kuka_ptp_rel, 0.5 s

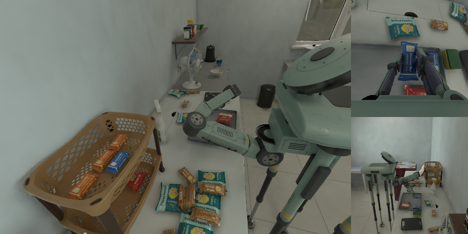R joints -9 108 71 130 107 100 -118, 544 -358 1013, 64 -26 -72, -12 -96 24, 31. Torso joints 620. Base. Camera 457 623 1627, 26 -79 -56, -96 -26 -7

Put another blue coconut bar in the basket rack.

PTP_REL {A1 -6.56, A2 1.21, A3 -9.35, A4 -0.11, A5 -5.84, A6 1.65, A7 5.90}
GRIP(30.0)
